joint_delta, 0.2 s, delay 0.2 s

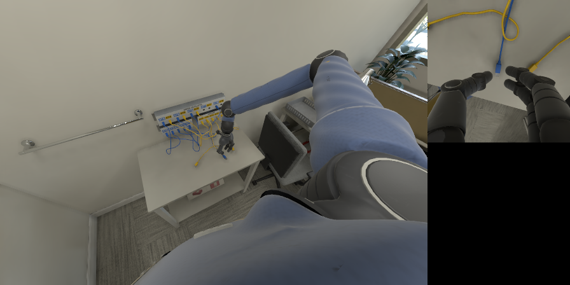R joints 87 54 -123 108 -56 -12 -145, 622 -384 84, -1 0 -100, 27 -96 0, 25, tips 0 -24 177, 15 23 178, -15 23 178. Torso joints 896. Base. Head -27 51. Camera 124 -44 926, 56 -28 -78, -45 -89 0

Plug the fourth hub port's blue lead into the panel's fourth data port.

R481494499485517493490499t500500500i500500500m500501500 B500500500
